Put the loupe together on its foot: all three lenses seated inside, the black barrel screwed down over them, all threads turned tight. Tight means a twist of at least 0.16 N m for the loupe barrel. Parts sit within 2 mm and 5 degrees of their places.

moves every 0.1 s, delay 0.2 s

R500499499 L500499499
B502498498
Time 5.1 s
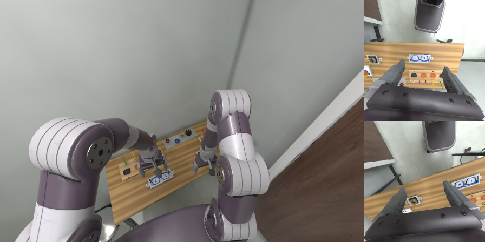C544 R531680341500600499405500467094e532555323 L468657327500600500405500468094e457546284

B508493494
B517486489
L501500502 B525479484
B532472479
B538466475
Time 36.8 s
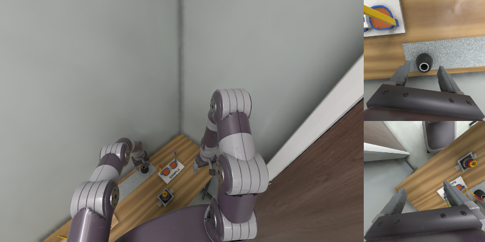C544 R531680340500600499405500468094e532554323 L436721366501600499414500450070e439611320

hold
hold
L500504499
L499508499
L499513498
L499516498501499500500
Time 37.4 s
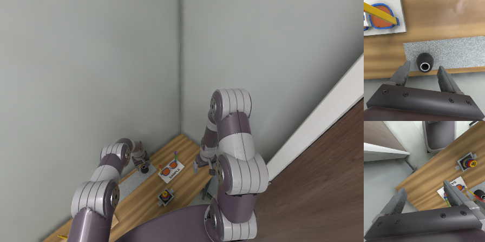C544 R531680340500600499405500468094e532554323 L436722366500600500414500450070e439612320

L499516499
L500515499
L500512499
L500508499
L500504498
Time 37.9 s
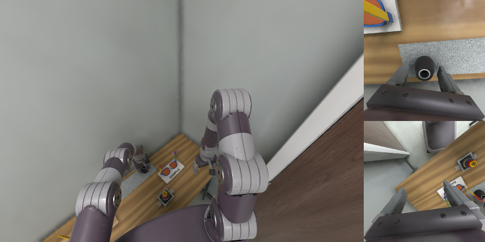C544 R531680340500600499405500468094e532554323 L435731366500600500414500449070e439620320

L500501499
hold
hold
L499499499500500500479
hold
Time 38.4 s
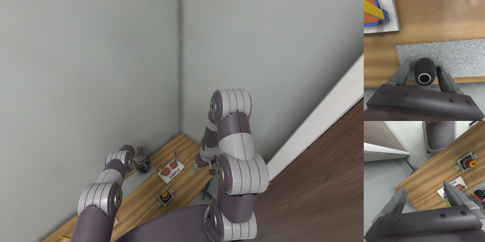C544 R531680340500600499405500468094e532554323 L435733366500600500414500449070e439623320

L500500499
hold
L500500499500500500494
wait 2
L500492498
L501483496
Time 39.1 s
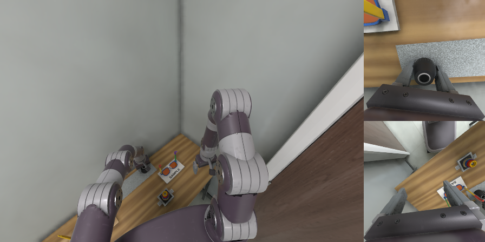C544 R531680340500600499405500468094e532554323 L435733366500600500414500449054e439623320

L504473490500497500500
L508468482500493500500
L514469474499490500500
L518473467499487500500
L521478464499486500500
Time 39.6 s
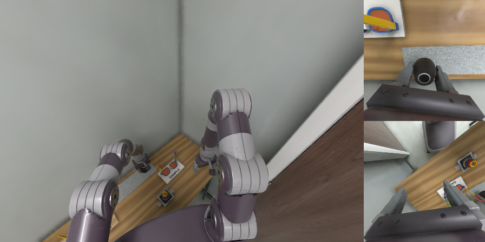C544 R531680340500600499405500468094e532554323 L438722361500600501418501443054e440609320

L523483463499486500500
L526486463499486500500
L529489463499486499500
L531492465499486499500
L533494466500486500500
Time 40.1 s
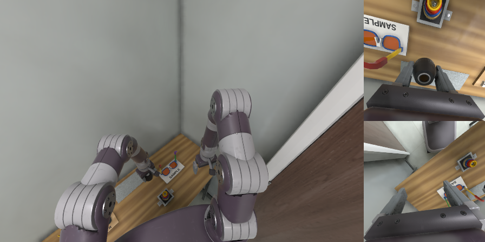C544 R531680340500600499405500468094e532554323 L452711340500600501437500422054e450589313

L535498468500486500500
L536501470499486499500
L534506474499486499500
L529510479500487499500
L520512487500489499500
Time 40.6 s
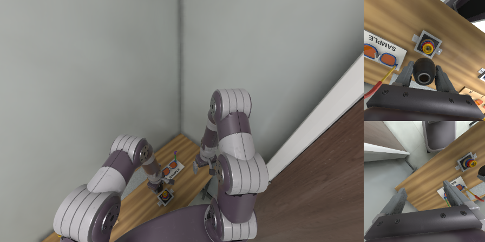C544 R531680341500600499405500468094e532554323 L468711326499600500457500410054e462585309

L510510493500491500500
L503506497500495500500
hold
hold
hold
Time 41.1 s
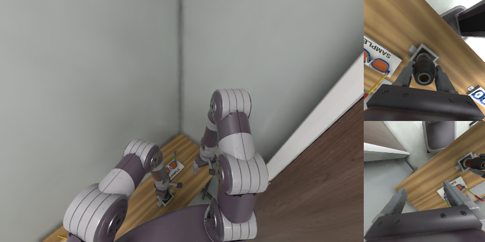C544 R531680341500600499405500468094e532554323 L476715321499600500472500404054e471589307

hold
L499505499
L499511499501499500500
L499515500
L500516500
L500515499
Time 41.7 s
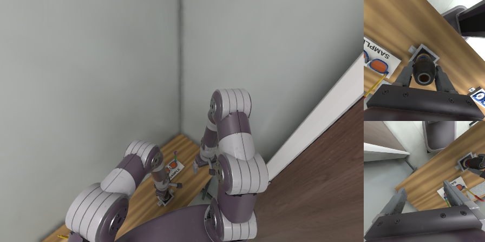C544 R531680341500600499405500468094e532554323 L476718321499600500472500404054e471592308

L499512499
L499508499
L499506499
L500504499
L500502499
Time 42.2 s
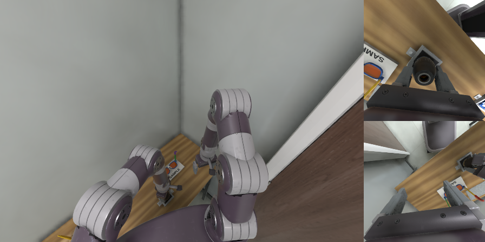C544 R531680340500600499405500468094e532554323 L476726321499600501472500404054e471600309

L500501499
L499500499
hold
hold
hold
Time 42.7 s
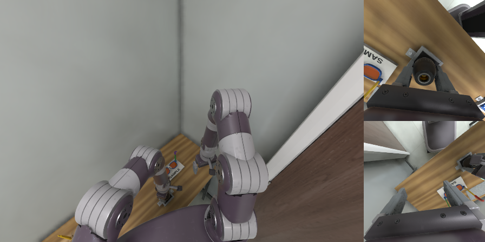C544 R531680341500600499405500468094e532554323 L476727322500600501472500404054e471601309

L499500499500514500500
L499500499500529500500
L499500499500540500500
L499500499500547500500
L499500499500550500500
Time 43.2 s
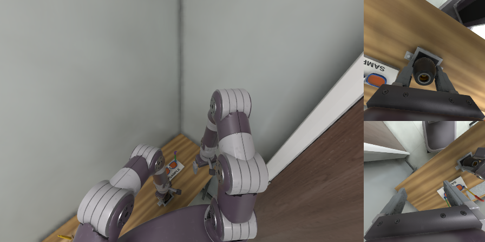C544 R531680341500600499405500468094e532554323 L476727321500600501446500416054e471600311

L499500499500551500500
L499500500500550500500
L499500500501550501500
L498500500501550501500
L498500500500550501500
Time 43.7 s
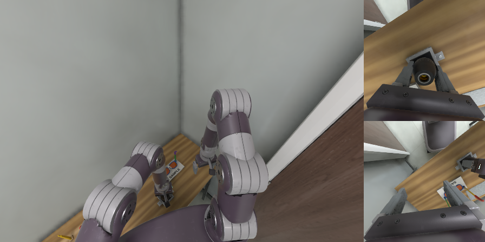C544 R531680341500600499405500468094e532554323 L475727321501600500400501494054e472600313

L499500500500550501500
L499500500500550501500
L499500500500551501500
L499500501501550501500
L499500501501550501500
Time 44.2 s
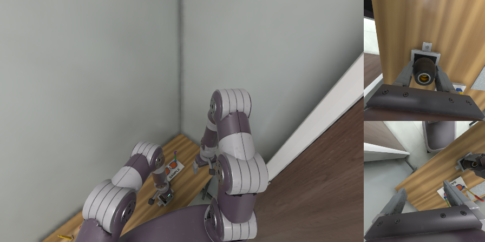C544 R531680341500600499405500468094e532554323 L475727321501600499438501578054e472600313

L499500501501550502500
L499500501501550502500
L499500501501548501500
L499500501501542501500
L499500501501532501500
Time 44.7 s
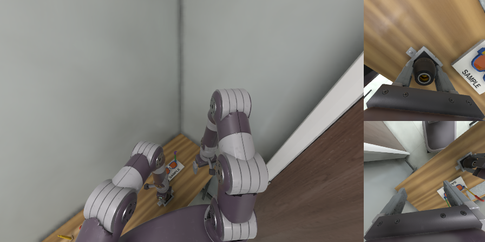C544 R531680341500600499405500468094e532554323 L475727321500600499536501593054e472600314

L499500501501521501500
L499500501501512500510
hold
L500500501501497500500
L500500499500484500500
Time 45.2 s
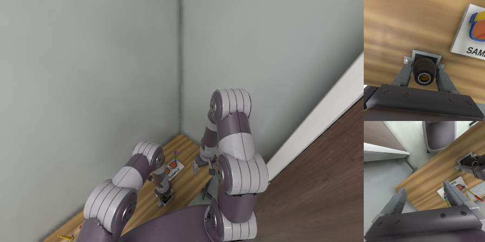C544 R530680341500600499405500468094e532554323 L475727322500600499567500574064e472600314

L500499498500471500500
L499499498500460500500
L499499498500453500500
L499500498500449499500
L500499499501450499500
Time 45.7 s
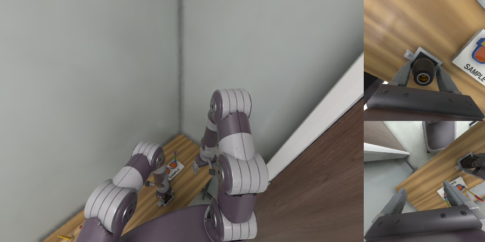C544 R531680340500600499405500468094e532554323 L475727322500600499525501597064e472600314

L500499498501450500500
L500499497500450500500
L500500497500449499500
L499500498500449499500
L499499498500450499500
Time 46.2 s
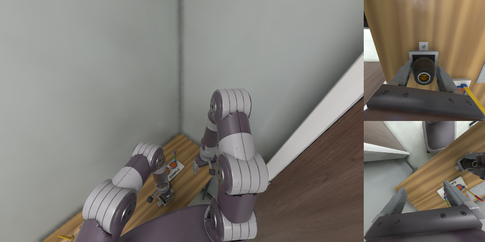C544 R531680340500600499405500468094e532554323 L475727321500600500434500576064e472600313

L500499498500450499500
L500499498500450500500
L500500498500449500500
L500500498501449499500
L500499499501450499500
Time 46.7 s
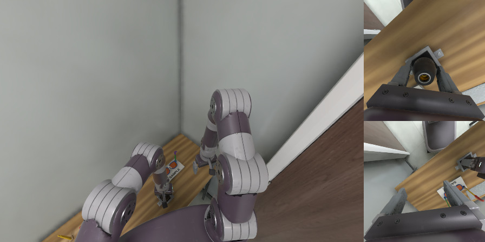C544 R531680340500600499405500468094e532554323 L475727321500600500401500489064e472600313

L500499499500450500500
L500499499500450500500
Re500500501 L500499499500449500500e498501493
Re500500502 L500499499500452500500e497502490
L499499499501460500500
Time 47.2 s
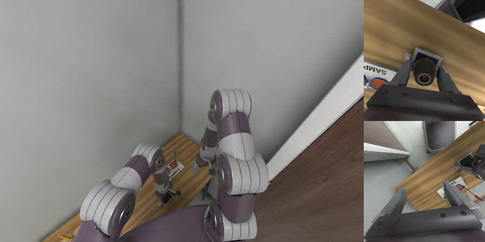C544 R531679341500600499405500468094e532554323 L476727321500600500453500412064e472600312

Re500500502 L499499499501470500485e499501495
L500500499500483501500
L500500499500493501500
hold
L499500499
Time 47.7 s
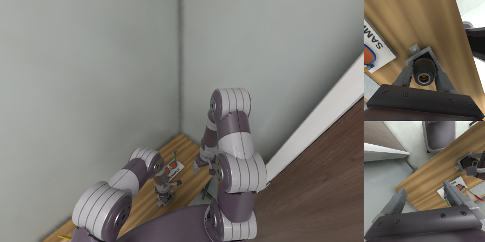C544 R531680341500600499405500468094e532554324 L476727322499600501509501400054e471601308

L499500499500501500493
L499500499500501500504
hold
hold
L499500499500514500500
L499500499500529500500
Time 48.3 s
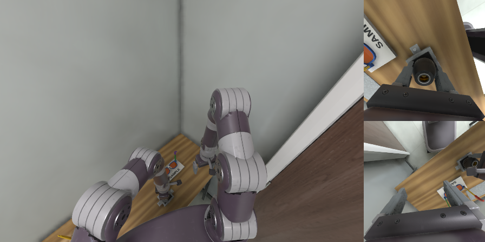C544 R531680341500600499405500468094e532554324 L476727322499600501508501400054e471601308

L499500499500540500500
L499500499500547500500
Re500500501 L499500499500550500500e499500501
Re500500502 L499500499500550500500e497502495
Re500500502 L499500499499550500500e495503492
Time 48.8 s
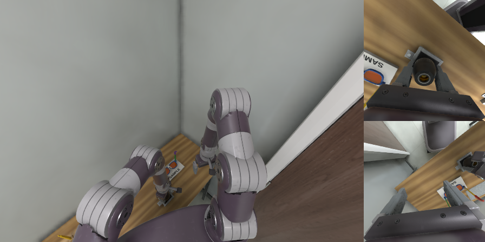C544 R531680341500600499405500468094e532554324 L476727321500600501454501411054e471601311

L499500499499550499500
L499500499500550499500
L499500499500551500500
L499500499500551500500
L499500499500550500500
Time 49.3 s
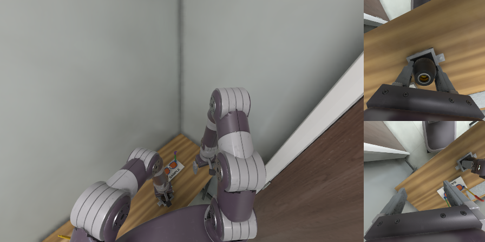C544 R531680341500600499405500468094e532554325 L475728321501600500401501485054e469602308

L499500499500550500500
L499500499500551500500
L499500499500550500500
L499500499500550500500
L499500499500551500500
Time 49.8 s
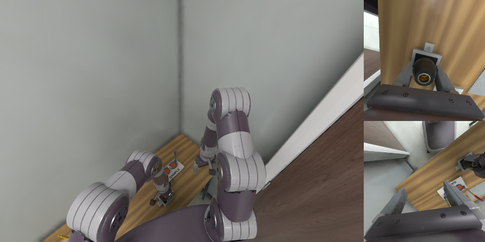C544 R531680341500600499405500468094e532554324 L475728321500600499431501572054e469602306

L499500499500550500500
L500500499500550500500
L500500499500549500500
L500500499500542500500
L500500499500534500500
